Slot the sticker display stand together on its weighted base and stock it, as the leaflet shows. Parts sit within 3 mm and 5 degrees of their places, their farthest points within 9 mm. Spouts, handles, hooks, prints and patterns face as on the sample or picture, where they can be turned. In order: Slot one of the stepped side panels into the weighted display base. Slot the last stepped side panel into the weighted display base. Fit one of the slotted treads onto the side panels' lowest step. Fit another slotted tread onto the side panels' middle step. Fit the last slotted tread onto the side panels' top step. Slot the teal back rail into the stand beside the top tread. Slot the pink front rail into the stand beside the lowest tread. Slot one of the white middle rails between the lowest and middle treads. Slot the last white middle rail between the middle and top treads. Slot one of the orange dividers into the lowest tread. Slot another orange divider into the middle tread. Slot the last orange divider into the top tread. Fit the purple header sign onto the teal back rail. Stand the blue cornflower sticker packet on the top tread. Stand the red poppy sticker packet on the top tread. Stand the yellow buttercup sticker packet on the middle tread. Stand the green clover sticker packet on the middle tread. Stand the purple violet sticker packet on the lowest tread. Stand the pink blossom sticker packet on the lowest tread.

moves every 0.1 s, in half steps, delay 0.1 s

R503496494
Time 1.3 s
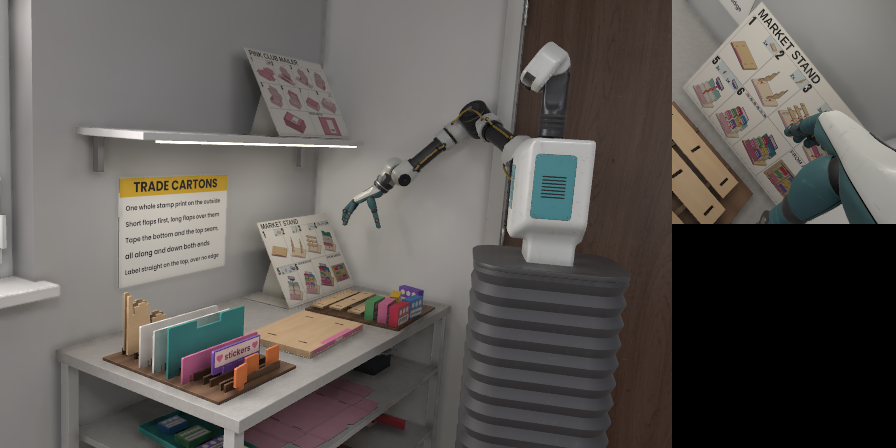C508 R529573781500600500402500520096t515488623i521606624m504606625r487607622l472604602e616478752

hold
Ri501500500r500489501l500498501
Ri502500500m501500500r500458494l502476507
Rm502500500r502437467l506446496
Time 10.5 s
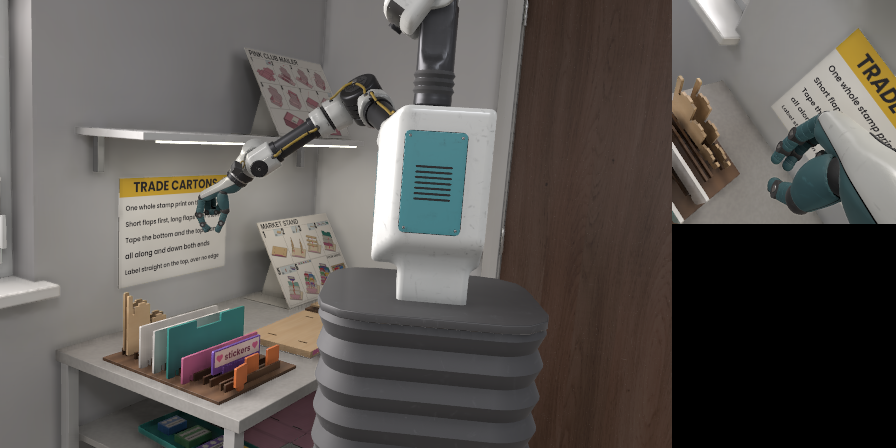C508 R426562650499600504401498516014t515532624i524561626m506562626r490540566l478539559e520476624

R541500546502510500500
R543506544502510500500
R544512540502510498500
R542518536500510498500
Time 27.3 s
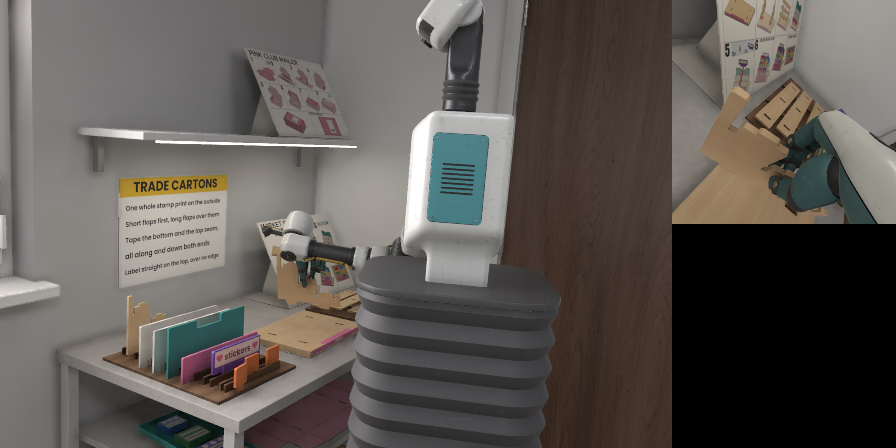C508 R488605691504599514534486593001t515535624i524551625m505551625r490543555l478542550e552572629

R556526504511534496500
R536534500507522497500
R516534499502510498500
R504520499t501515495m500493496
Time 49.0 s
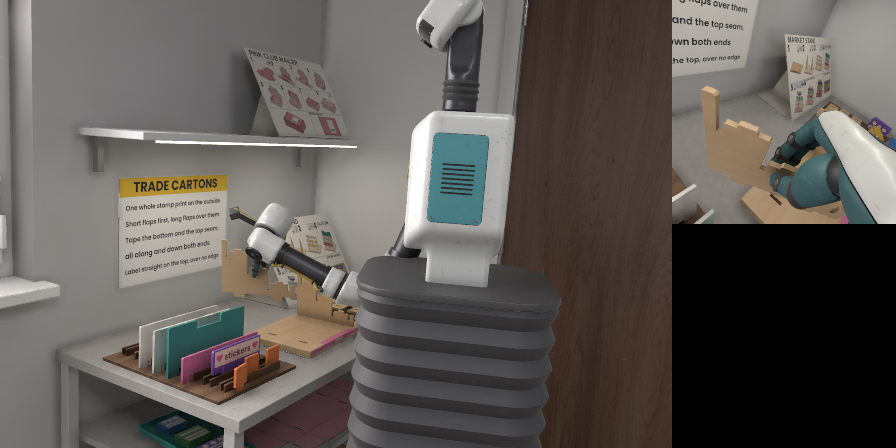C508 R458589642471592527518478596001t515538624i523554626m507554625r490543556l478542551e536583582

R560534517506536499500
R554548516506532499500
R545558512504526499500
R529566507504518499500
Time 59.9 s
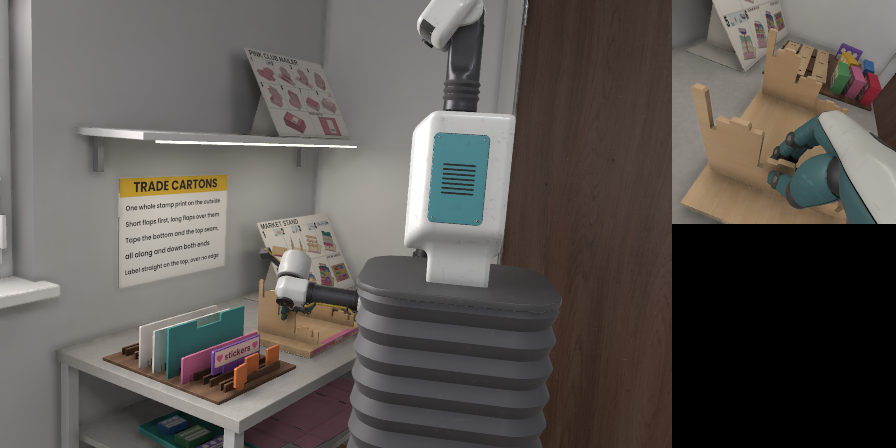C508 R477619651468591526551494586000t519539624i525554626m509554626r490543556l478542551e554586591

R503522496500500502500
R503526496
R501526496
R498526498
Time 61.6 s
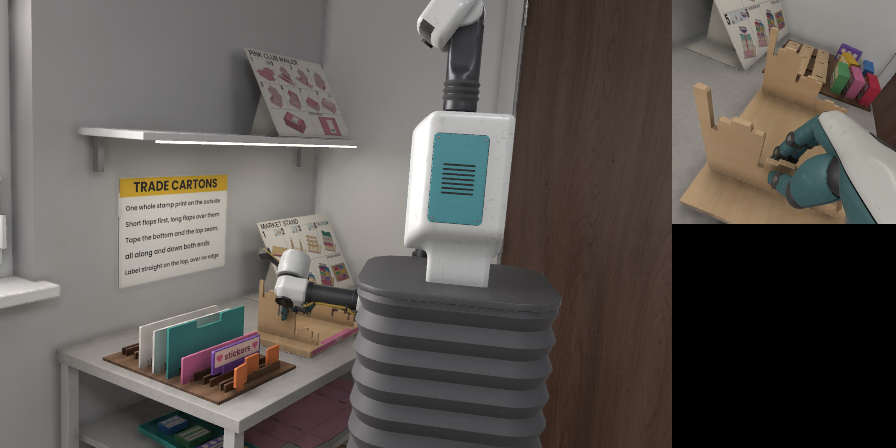C508 R477619651469592525551494586000t519539624i525554626m509554626r490543556l478542551e554586591

Rt500499500i500501500m501501500
Rt500497500i500503500m503503500
Rt500495500i500505500m502504500
Rt498493500i500508500m500508499r500498504l500499501
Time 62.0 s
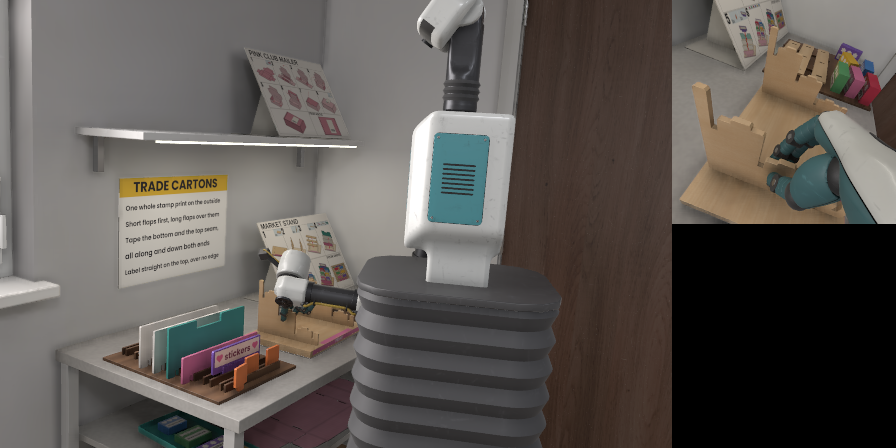C508 R477620651470592524551494586005t519536624i525557626m509557626r490543556l478542551e554586591

Rt498496500i499505499m498505499r500499503l501498505
Rt498499501i499502500r500498507l500499504
Rt498501500i499499500m498499500l500499503
Rr500500504l500500502
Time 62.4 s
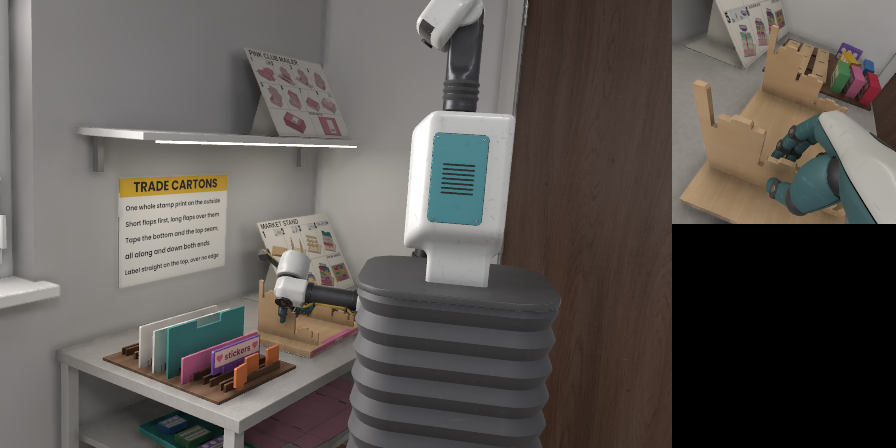C508 R477620651470592524551494586016t516532624i524562626m507562625r490541562l478540555e554586591

Rr500500502
Rr500500502l501500502
hold
Rl500500502
hold
R500496498
R500482498
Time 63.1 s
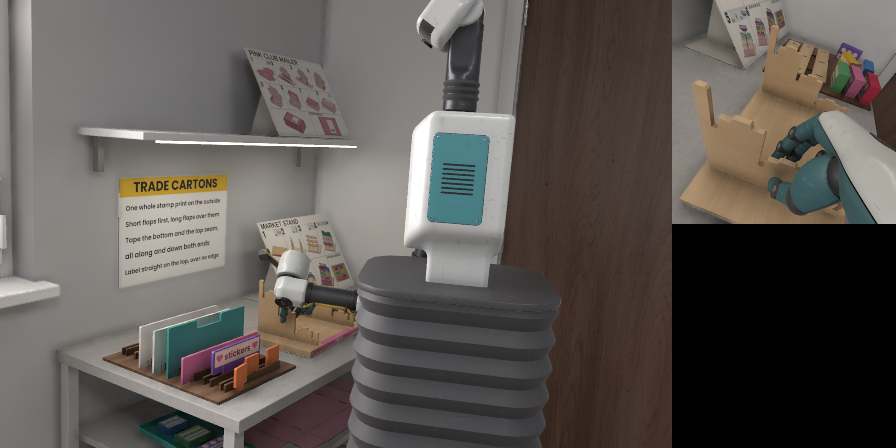C508 R477620651470592524551494586014t515533624i524561626m506561625r490540566l478540559e554586591

R500464500
R503446509500494498500
R507436519499486496500t500493500i500506500m500507500
R510434536497476491500t500481500i500518500m500518500
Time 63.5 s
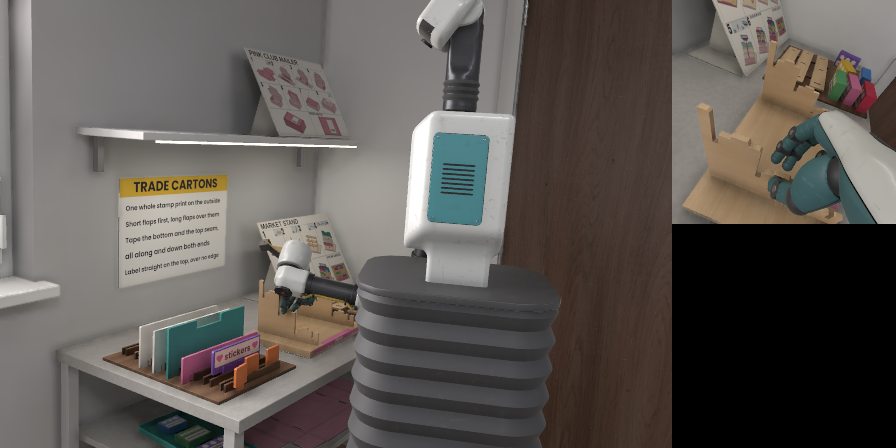C508 R477612652470592524548493587014t515532624i524561626m506562625r490540566l478540559e554586592

R514440547496468487500t500471500i500528500m500529500
R513446553498464487500t500475500i500525499m500524500
R509450554500462488500m500515500
R505458554502462488500t500494500
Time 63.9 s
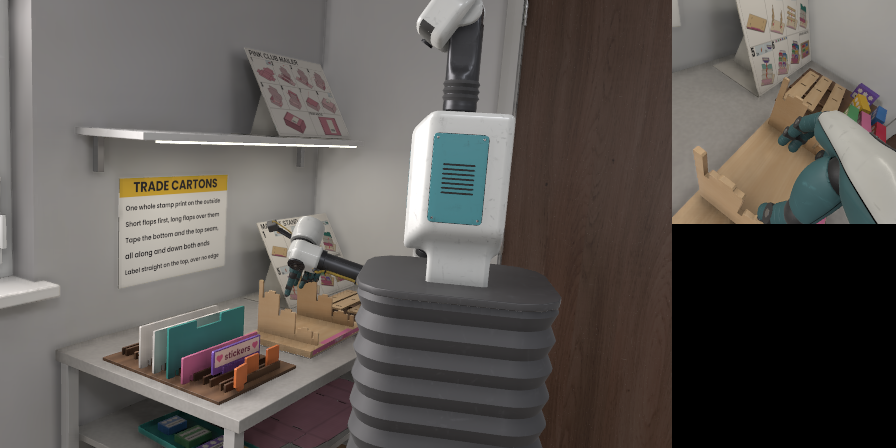C508 R480601662473595515526492596073t515503624i524591625m506591625r490540566l478540559e559583608

R501462553502464486500
R496466554502464486500
R492468557502464486500
R491476561502464486500
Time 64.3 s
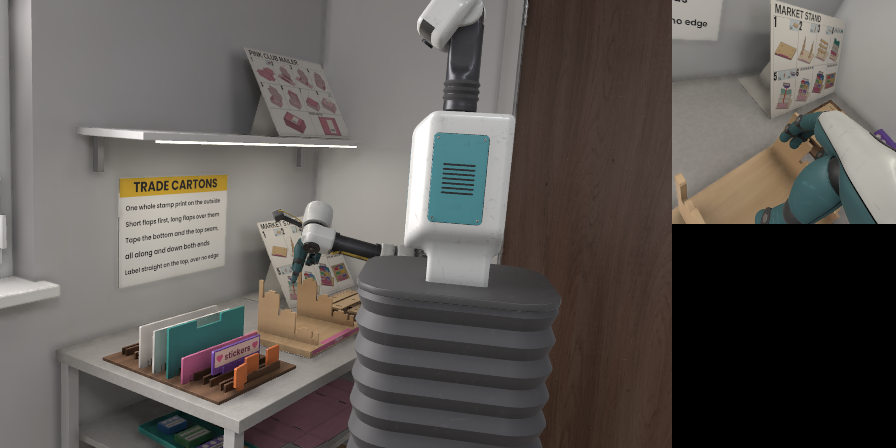C508 R480594674479597510499489599079t515499624i524594625m506594626r490540566l478540559e567572629

R490480567501464486500
R491484574499464484500
R492488578499464484500
R498494581499464486500
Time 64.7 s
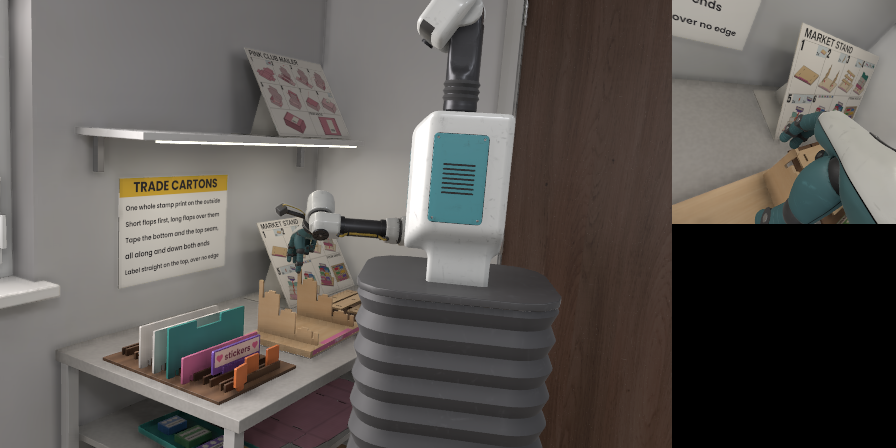C508 R478591686487599506475491596079t515499624i524594625m506594626r490540566l478540559e572553647

R504498578496464487500
R511506575496464489500
R518514570496464489500
R526526561496462491500
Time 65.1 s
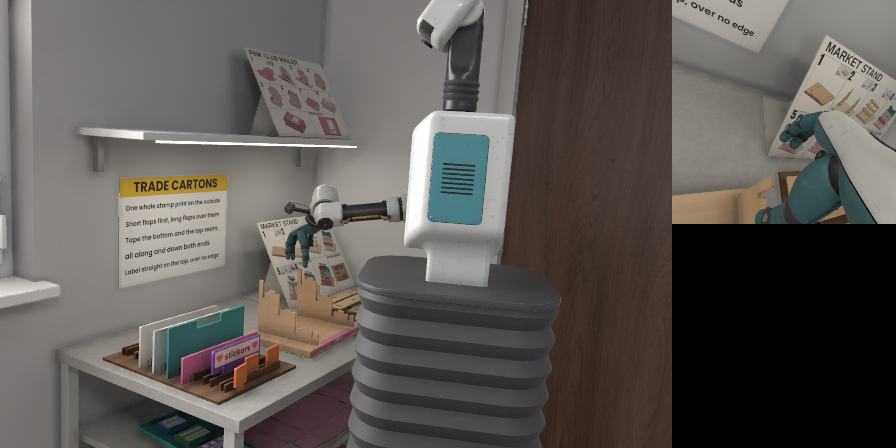C508 R479591703496600501450497586079t515499624i524594625m506595626r490540566l478540559e572537657

R530534550497462495500
R536544539500462498500
R537550529500464498500
R540554517502466500500
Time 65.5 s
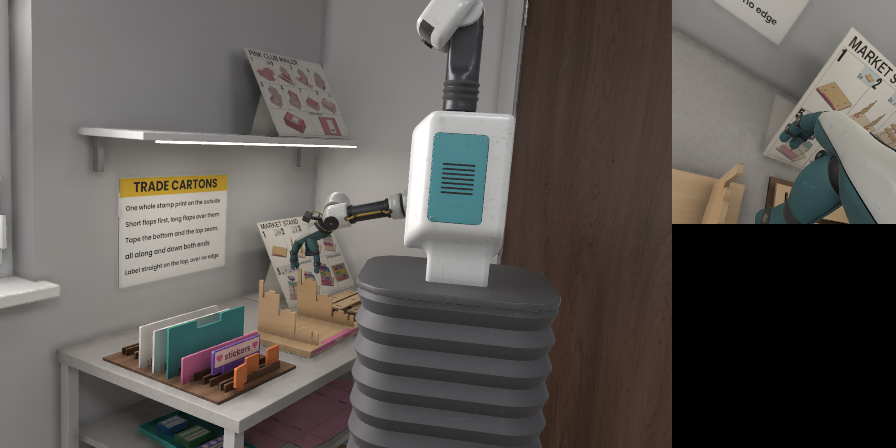C508 R486600716501600499426502567079t515499624i524594625m506595626r490540566l478540559e572533659

R537554509502468502500
R532546504504474501500
R522532500502480500500
R513516498
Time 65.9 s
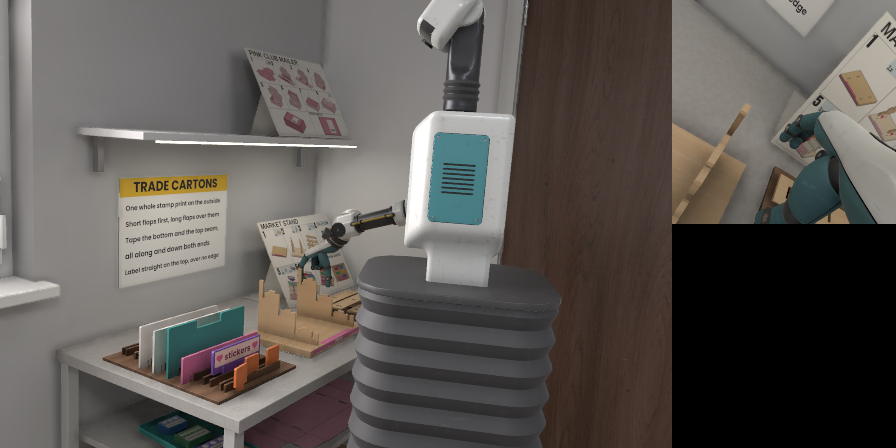C508 R493611718500600500414500552079t515499624i524594625m506595626r490540566l478540559e573536657

hold
hold
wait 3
R503496494
hold
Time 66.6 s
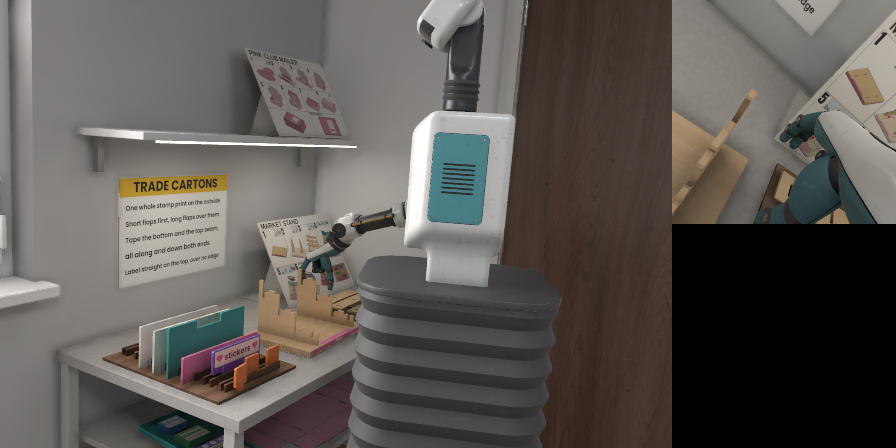C508 R494613719500600500412500548079t515499624i524594625m506595626r490540566l478540559e573538657

hold
hold
B499499500
B495496500
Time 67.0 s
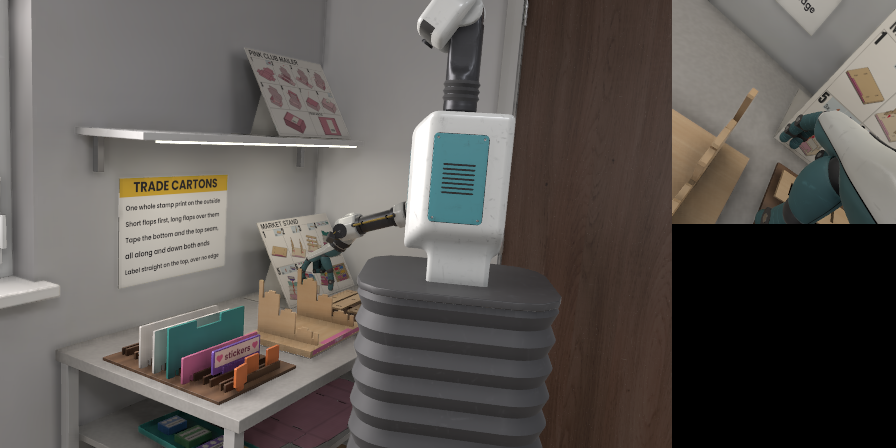C508 R494613718500600500412500548079t515499624i524594625m506595626r490540566l478540559e573537657

B489492500
B484488500
B479484500
B475481500
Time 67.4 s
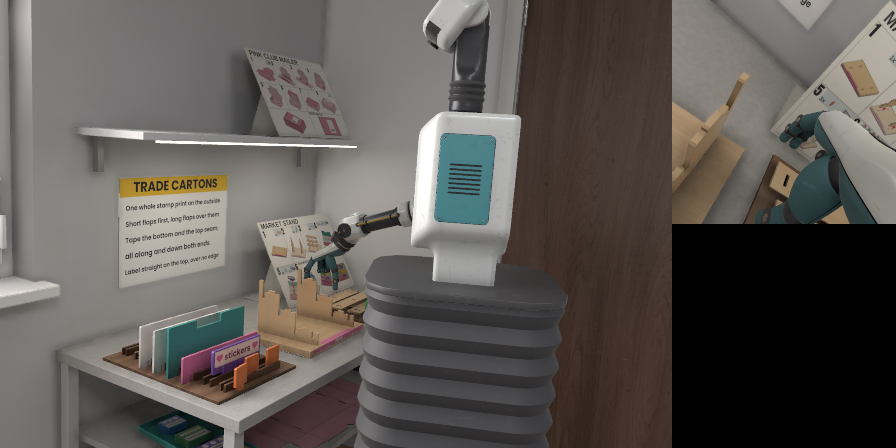C508 R500613721501600500412501548079t515499624i524594625m506595626r490540566l478540559e577537659

B471479499
B469477499
B468476500
B467475500
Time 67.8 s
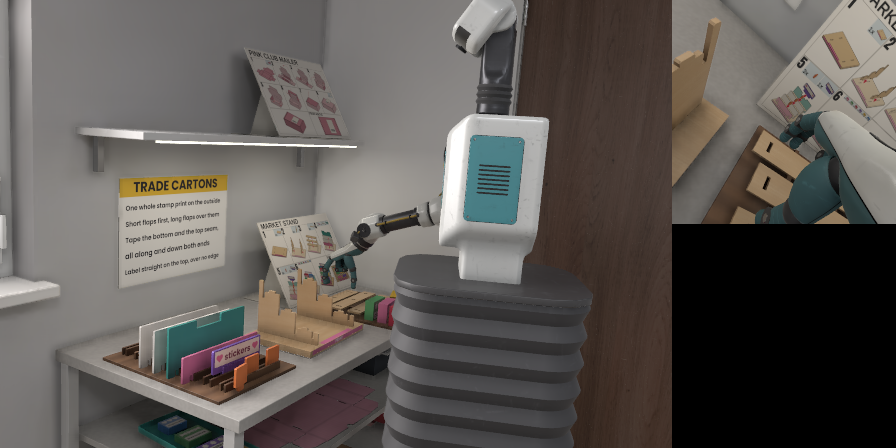C508 R514613728500600500412500548079t515499624i524594625m506595626r490540566l478540559e591537666

B467476500
B469477499
B471478500
B475481500
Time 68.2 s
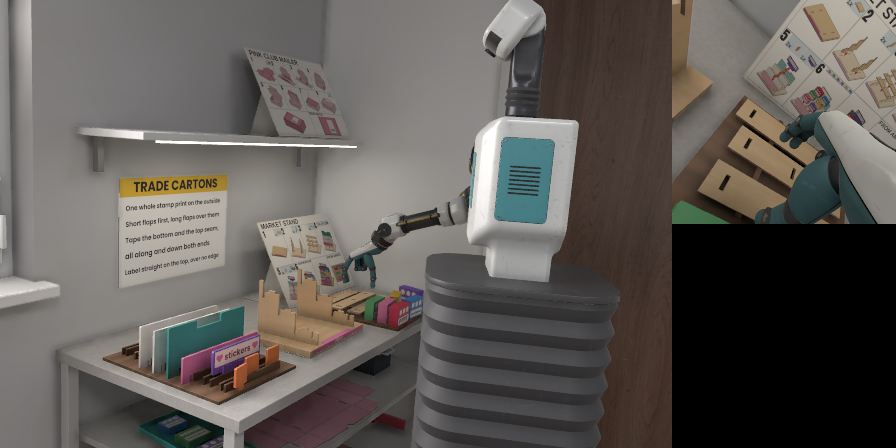C508 R528613735500600500412500548079t515499624i524594625m506595626r490540566l478540559e606537674

B479484500
B483488499
B488492500
B494496500
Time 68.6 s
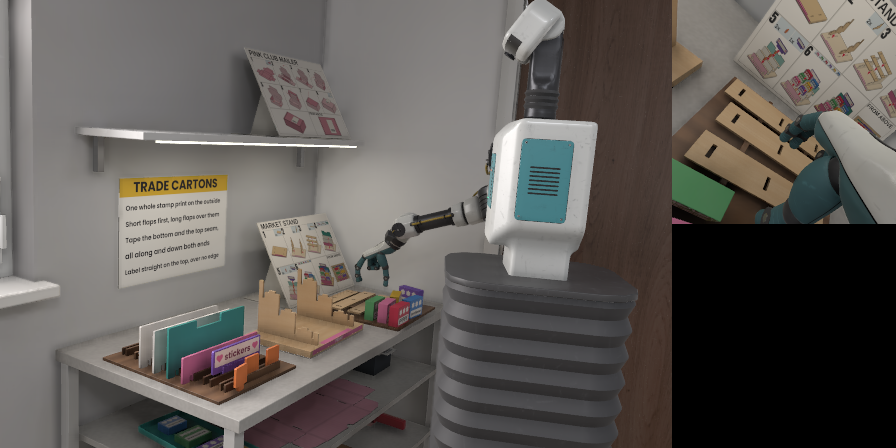C508 R540613741500600500412500548079t515499624i524594625m506595626r490540566l478540559e617537679

hold
hold
hold
hold
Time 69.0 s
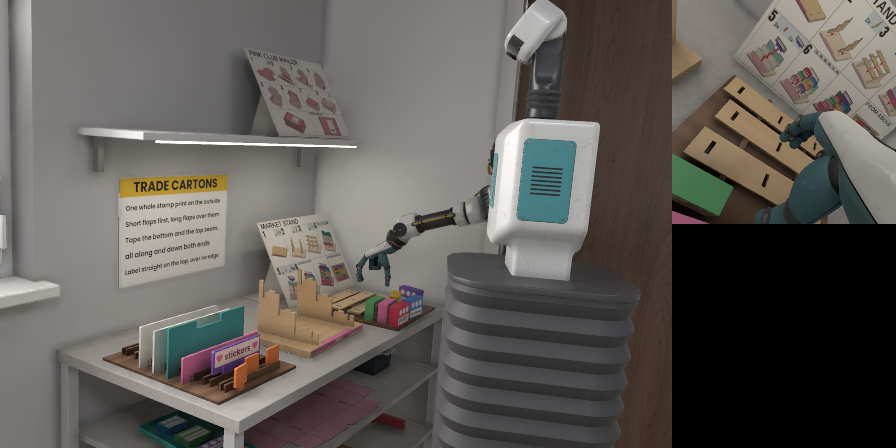C508 R540613741500600500412500548079t515499624i524594625m506595626r490540566l478540559e619537680

hold
hold
hold
hold
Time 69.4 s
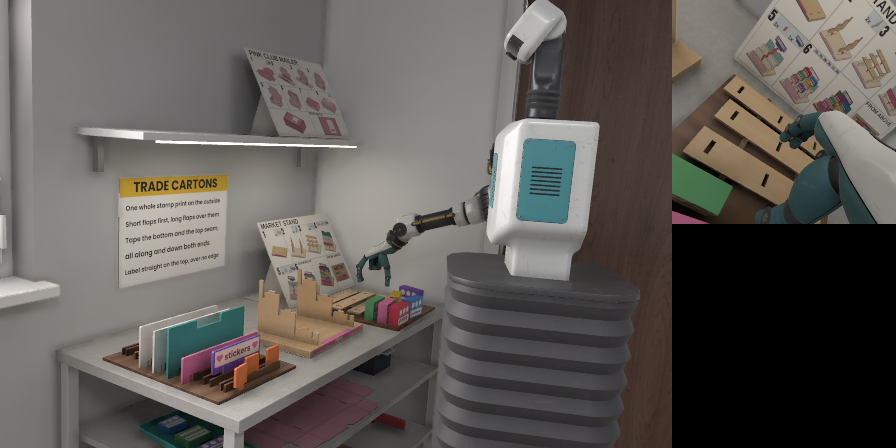C508 R540613742500600500412500548079t515499624i524594625m506595626r490540566l478540559e618537680

R499498496
R501510496
R503524496
R503538496
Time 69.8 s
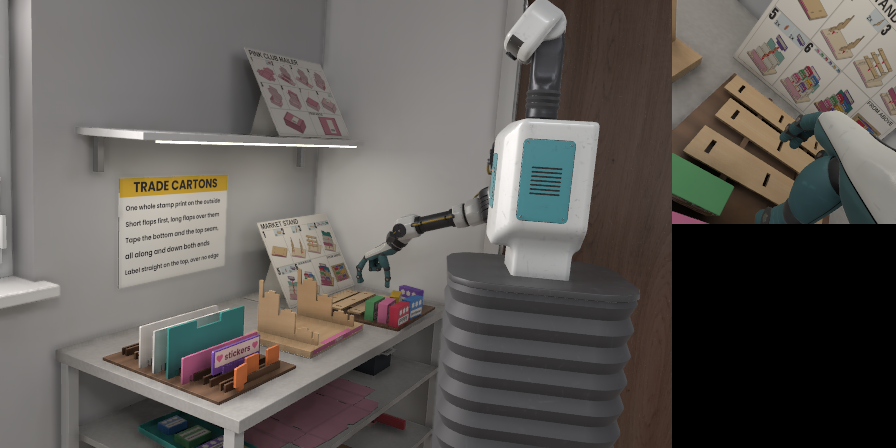C508 R540615741500600500412500548079t515499624i524594625m506595626r490540566l478540559e618538679

R501544496
R499546496
R499542496
R501540496
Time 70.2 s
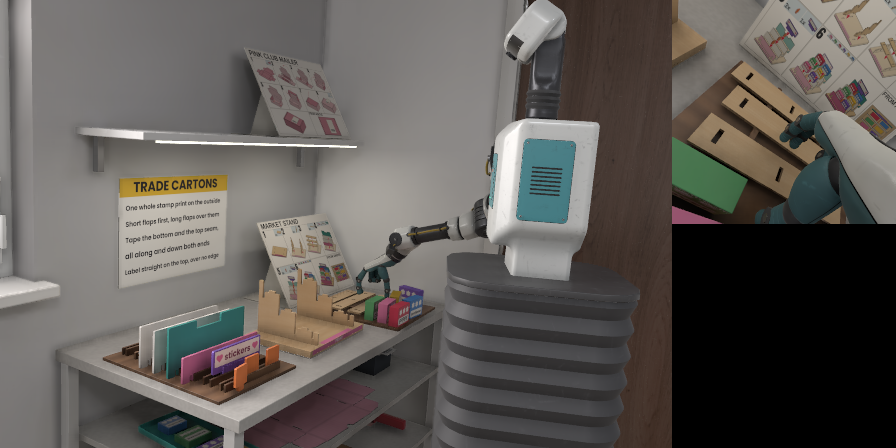C508 R540625742500600500412500548079t515499624i524594625m506595626r490540566l478540559e614548675

R501538496502498500500
R501530496
R498520498t500505500i500492501m500495500
hold
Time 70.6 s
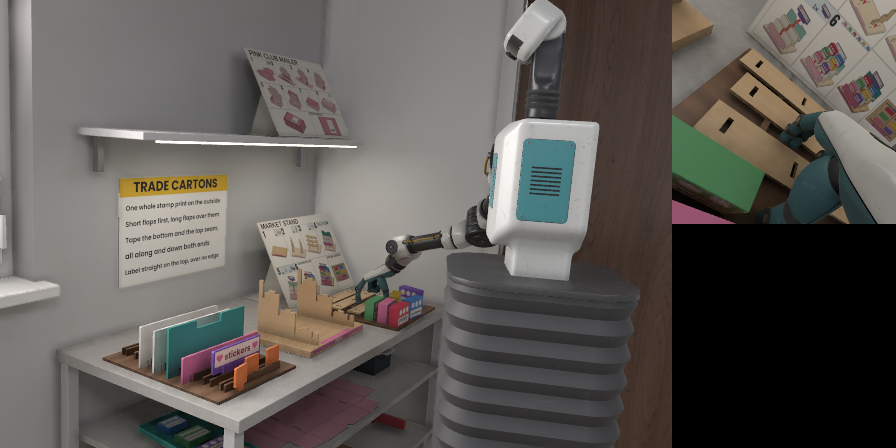C508 R540633742500600500412500547079t515500624i524593625m506594626r490540566l478540559e608553672

R496498499t500505500m500495500
R494496499t500505500i499496500m500495500
R494496499i500496500m500495500
R494494499t500504500i500496500m500495500
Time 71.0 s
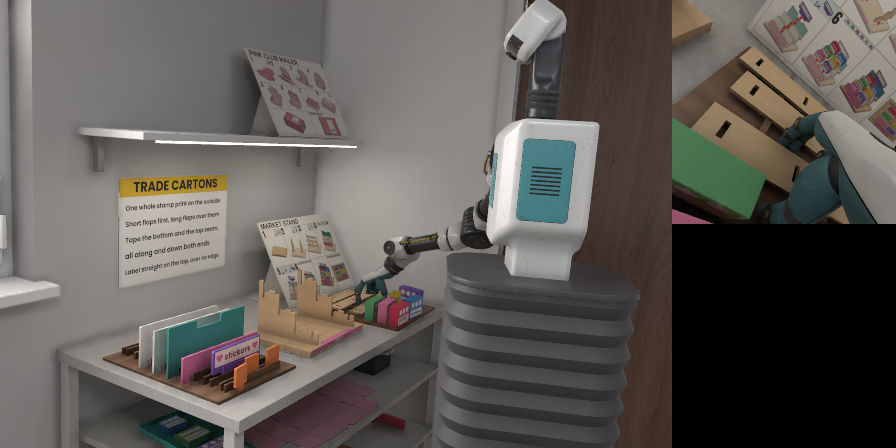C508 R540634742500600500412500547066t515505624i524585626m506588626r490540566l478540559e604554671

R494494499t500504500i500496500m500495500
R494494499t500504500i500495500m500495500
R494496499t500504500i500495500m500495500
R494496499t500504500i500495500m500495500
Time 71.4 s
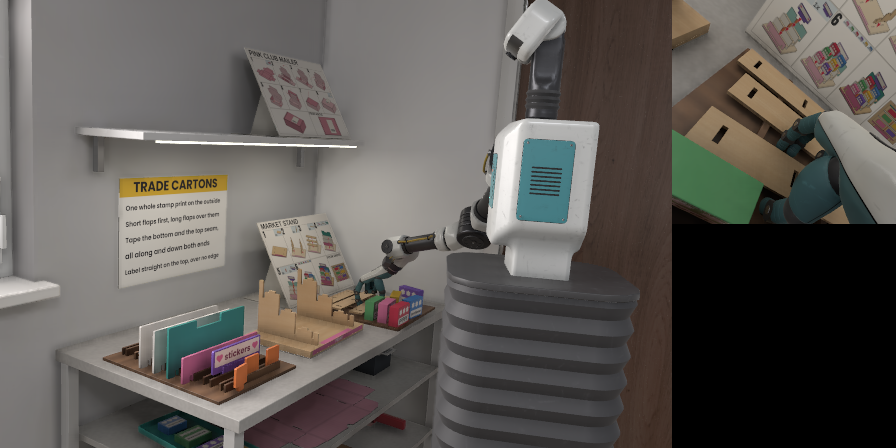C508 R538634743500600500412500547054t515511624i524579626m506581626r490540566l478540559e602555671

R494496499t500504500i500494500m500495500
Rt500504500i500494500m500495500
Rt500504500i500494500m500495500
Rt500499500i500499500m500495500
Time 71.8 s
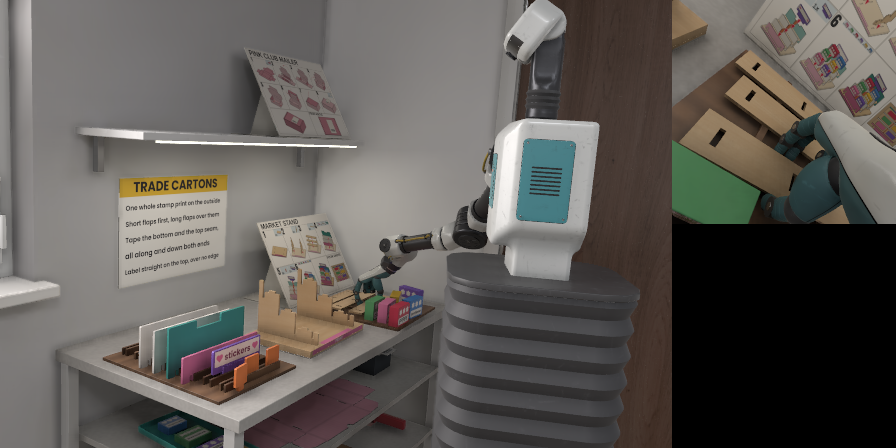C508 R537633743500600501412500547044t515514625i524573626m506575625r490540566l478540559e600555670

Rm500495500
Rt500509499i499494499m500498499
R501496496t501518498i499490498m500496498r500500497l501500498
Rt502524496i499489497m500493497
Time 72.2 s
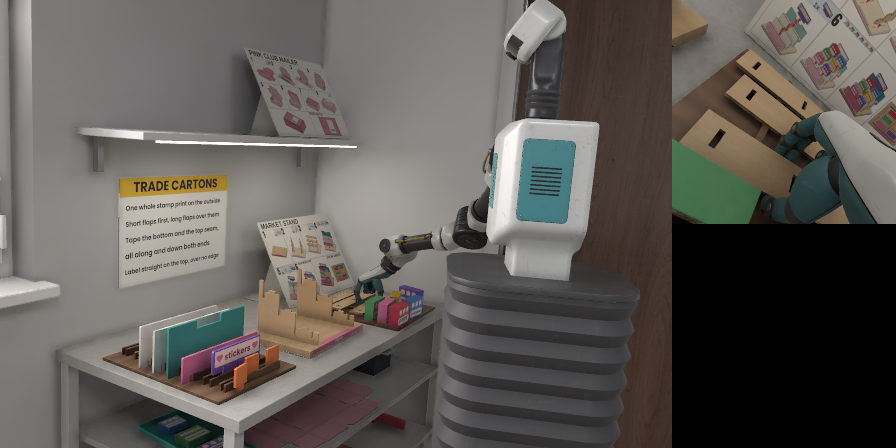C508 R537634743500600500412500547043t515513624i524571626m506571626r490540566l478540559e600555670

R501494496i499489497m500492497r500500497l501500497
R501486496i499488497m499491497r500500497
R501478496l500500498
R501466496t502522496r500500497l500500498
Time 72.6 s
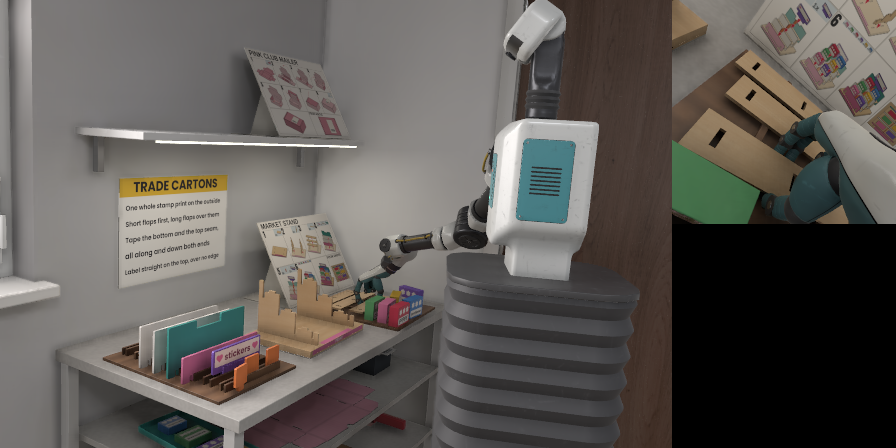C508 R537633743500600500412500547041t515515624i524571625m506572625r490540561l479540556e600554670

R503460496
R500460498m500491498r500501497l500501498
R501468496
R499478496r500501498l500501498
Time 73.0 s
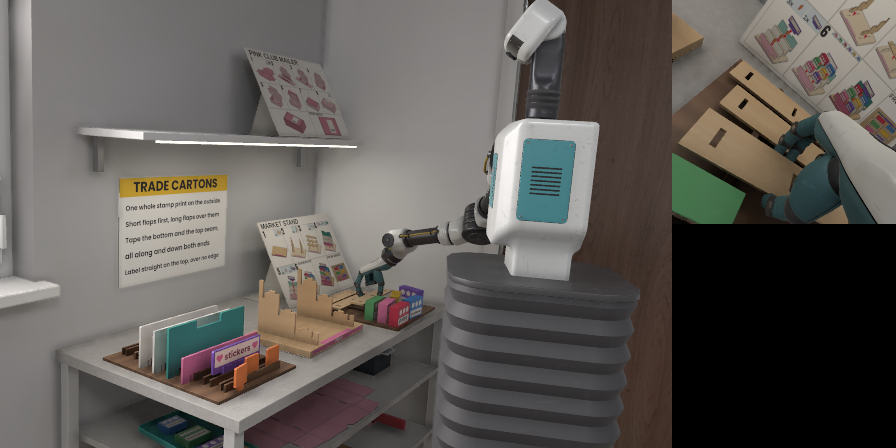C508 R537626744500600501412500547041t515515624i524571625m506572625r490541558l479540553e606552673

hold
hold
R501496496r499501499l500501499
R501492496
R501478494
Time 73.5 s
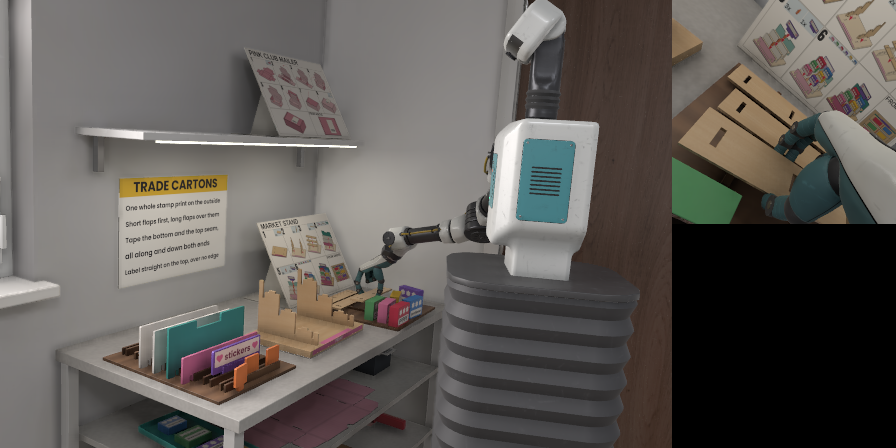C508 R537625743500600500412500547041t515515624i524571625m506572625r490542556l478542551e607551673

R499460492
R492442476500502500500
R481430458
R468440429
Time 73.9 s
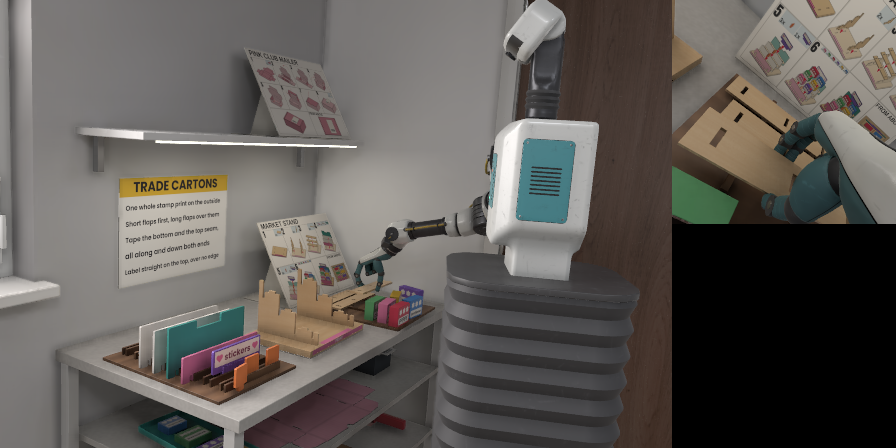C508 R536617741500600500412500548041t515515624i524571625m506572625r490542556l478542551e613546676

R458454407
R454464396500502498500
R452466396
R450470395500504500500
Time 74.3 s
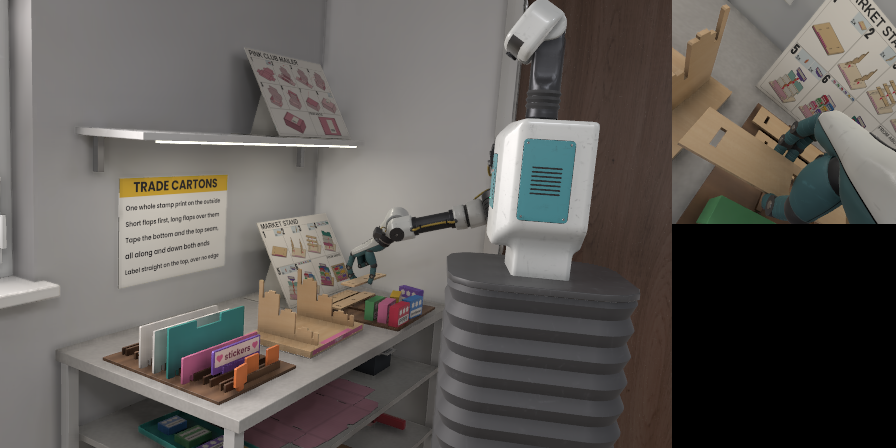C508 R527607722501600501413500549041t515515624i524571625m506572625r490542556l478542551e620539679

R452474396500504500500
R450480395502502498500
R450484395
R448492393500502498500
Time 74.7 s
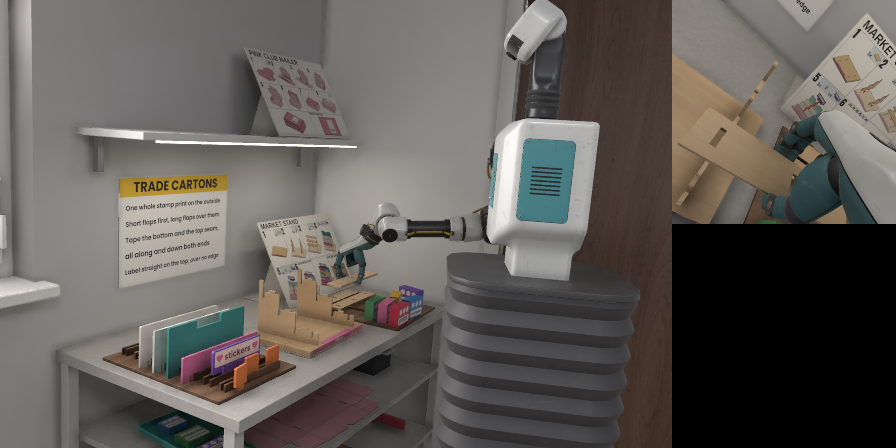C508 R518603701501600502414500550041t515515624i524571625m506572625r490542556l478542551e618551672

R448498393
R448506395500502498500
R450514395502502498500
R453522400
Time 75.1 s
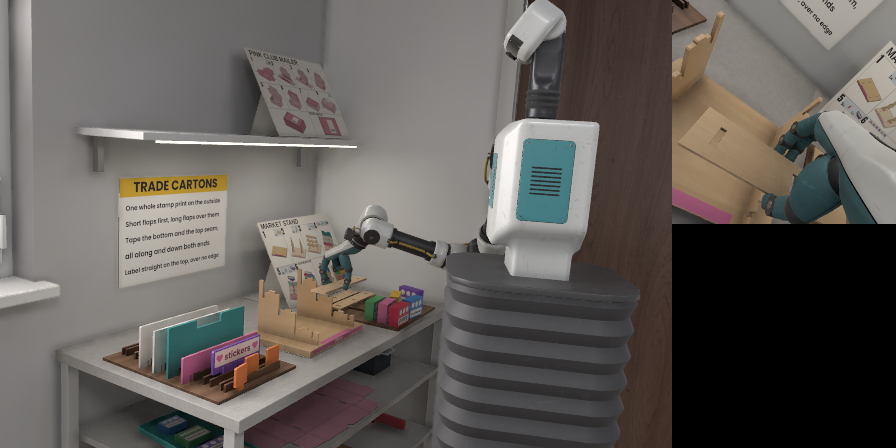C508 R507603679502600503414500552041t515515624i524571625m506572625r490542556l478542551e605573651

R457532409
R469546434
R481558458500502500500
R492554478
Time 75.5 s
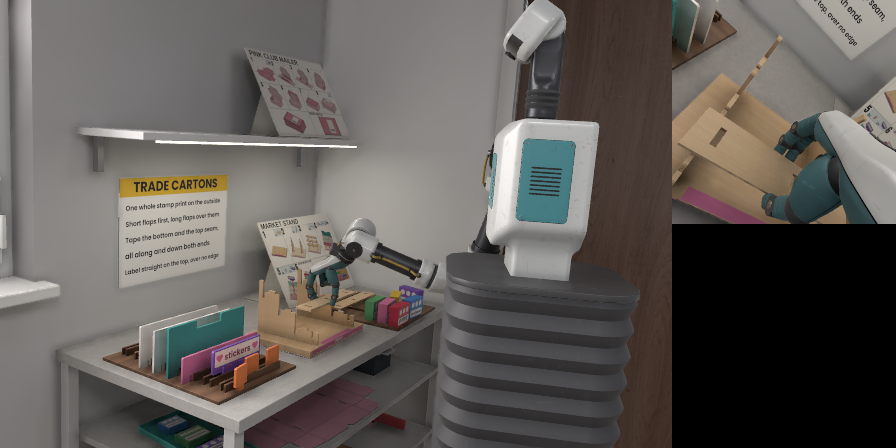C508 R499612663503600504415501552041t515515624i524571625m506572625r490542556l478542551e593583626

R497540491
R500522498
R502506498t503523495i498487497r500501499
hold
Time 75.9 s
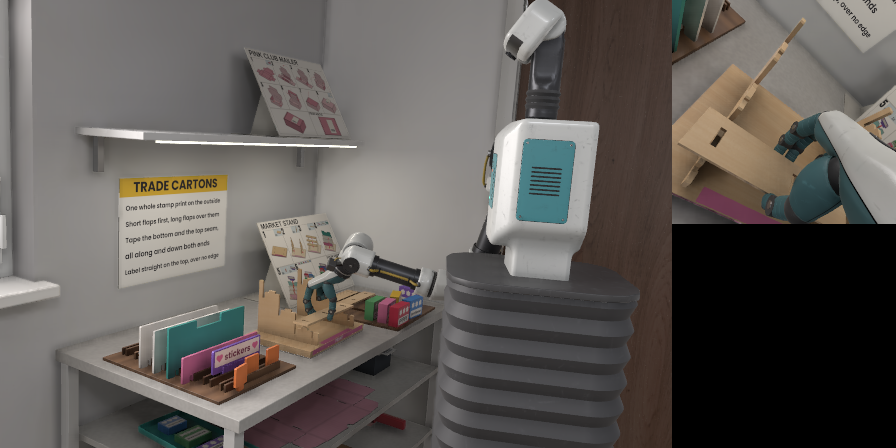C508 R499620661503600503415501553041t515515624i524571625m506572625r490542556l478542551e593584621

hold
R500504500502498500500
R498512502504496501500
R500512502
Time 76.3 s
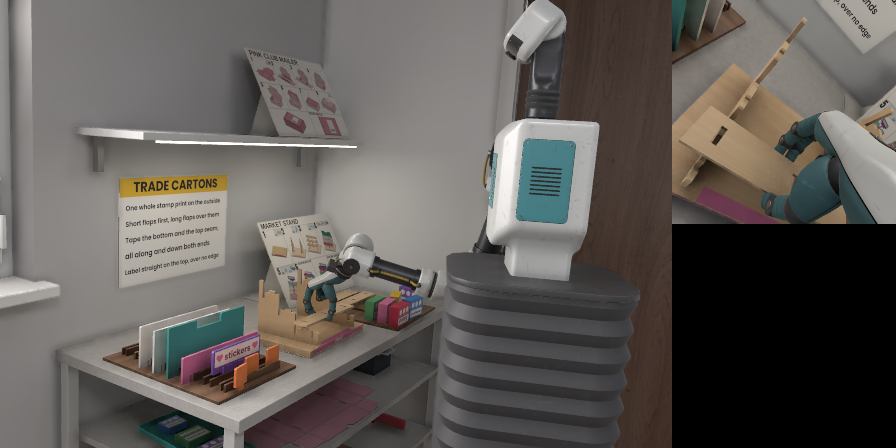C508 R499620661503600504415500552040t516516624i524571626m506572625r490543556l478542551e593584621

R500506500
R500502500
R498500498
hold
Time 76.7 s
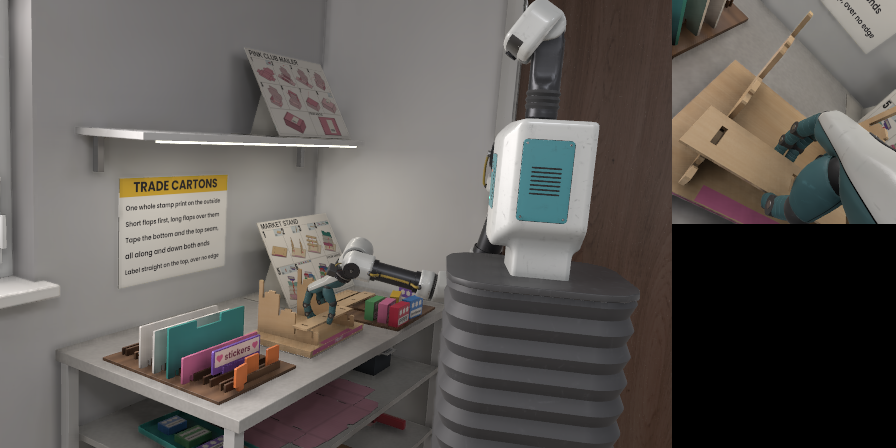C508 R498622662502600505414499551040t516516624i524571626m506572625r490543556l478542551e593584621

R499498496
R499498496
R499498494
R499498494
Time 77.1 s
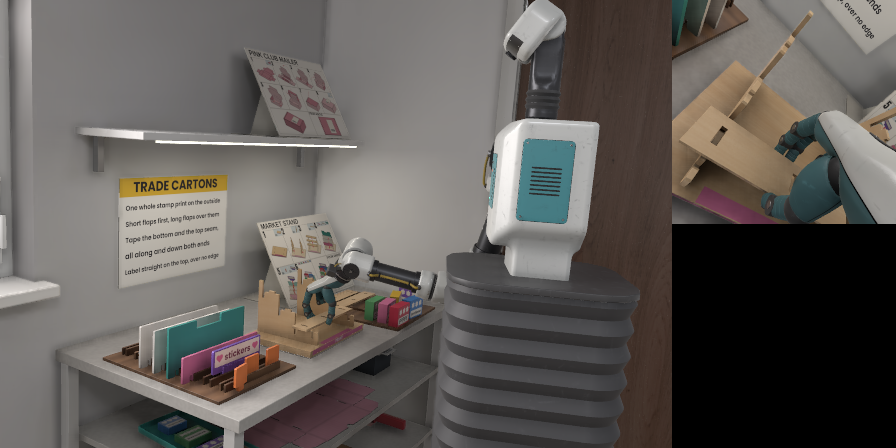C508 R498623662502600505414499551040t516516624i524571626m506572625r490543556l478542551e593584621

Rt501522496
R499498496
hold
hold
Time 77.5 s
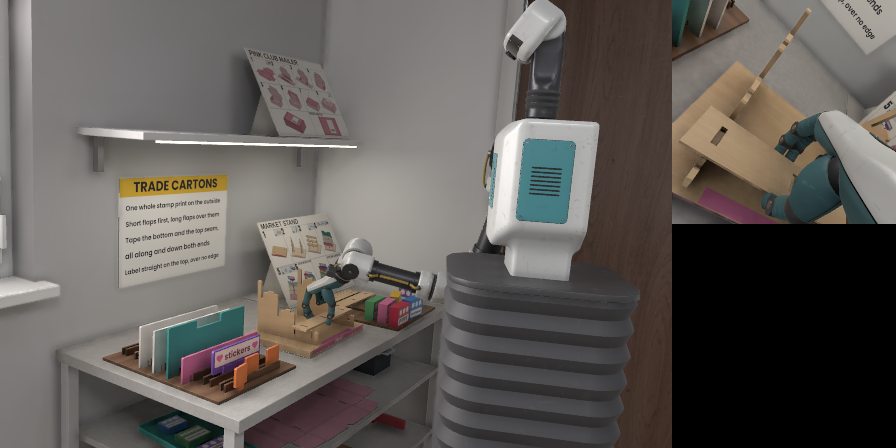C508 R498623661502600505414499551040t515516624i524571626m506572625r490543556l478542551e593584620

hold
hold
R500498498
R500500498
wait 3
R502502502t502524495m500490496
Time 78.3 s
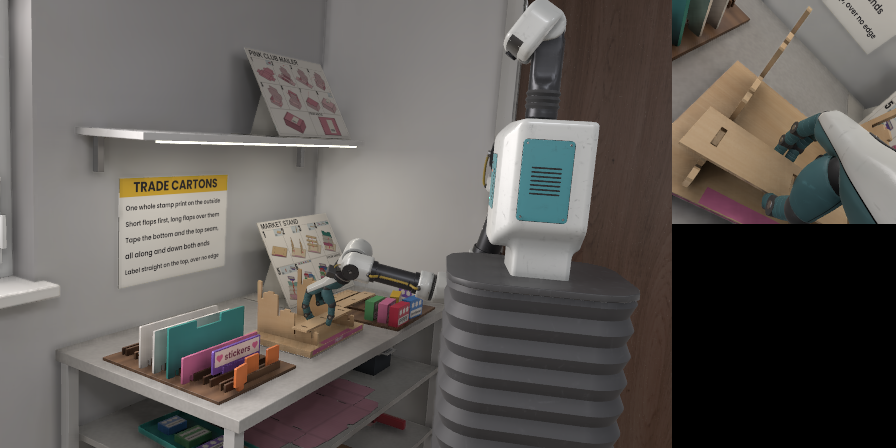C508 R498623661502600505414499551040t515516624i524571626m506572625r490543556l478542551e593584620

R503506505502498500500i498486497m500489496
R503508505t502525495
R502510502
hold
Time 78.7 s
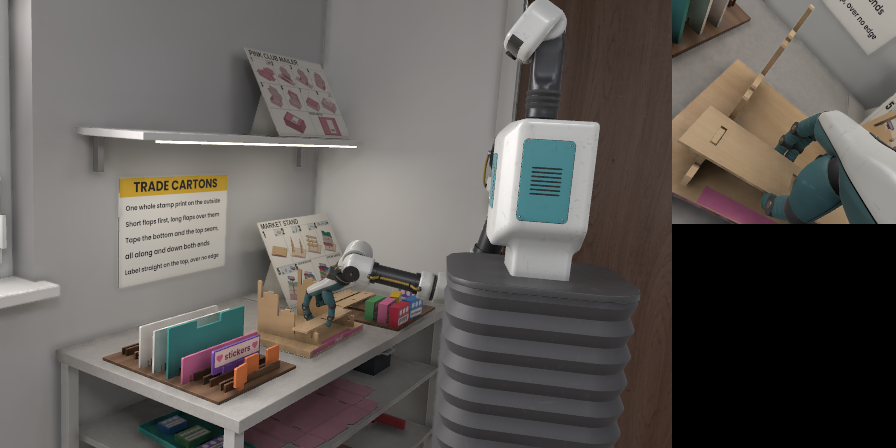C508 R498624662502600506414499551040t516516624i524571626m507571625r490543556l478542551e593584621

hold
R502504500
R502498500
hold
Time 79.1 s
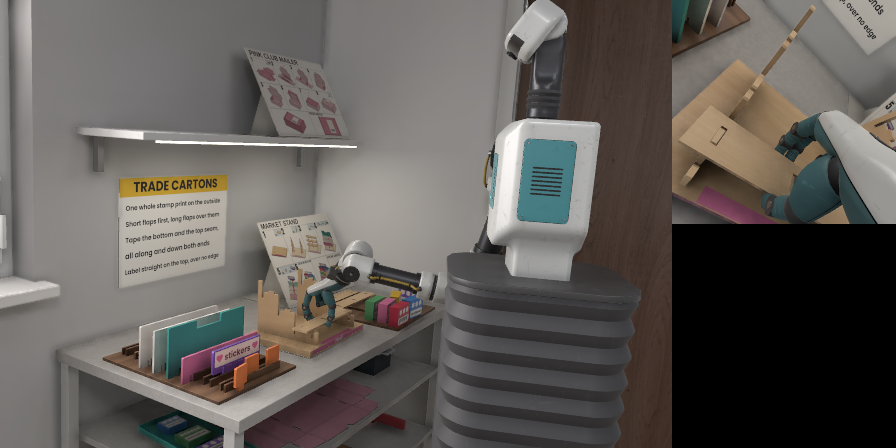C508 R498624662502600506414499551040t516516624i524571626m507571625r490543556l478542551e593584621

hold
hold
R504500501
hold
Rt501519497i499490498m499493498
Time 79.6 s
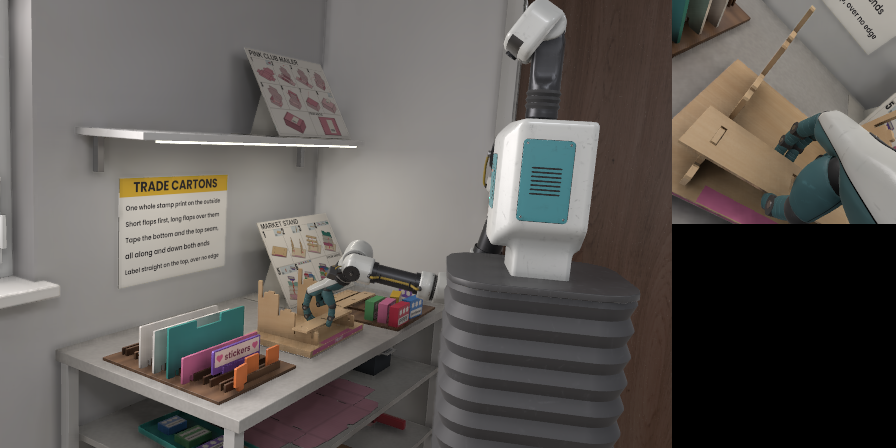C508 R498624662502600506414499551040t516516624i524571626m507571625r490543556l478542551e593584621

Rt500506499i500496499m500497499
Rt500499500i500501500m500501500
R502500500t500497500i500503500m500503500
Rt500495500i499505500m500505500
Rt499494500i499511500m500509500r500498504l501498503
Rt499499500i500508500m500507500r500499503l500499503
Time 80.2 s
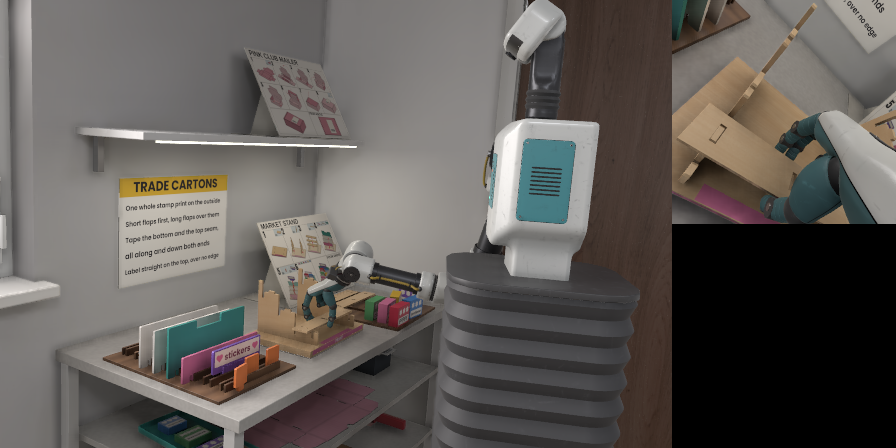C508 R498625662502600506414499551046t516513624i524574626m507574625r490543556l478542551e594584621

Rt500502500i500504500r500498506l500498505
Rt500503500m499500500r500499504
hold
Rr500500502l501500502
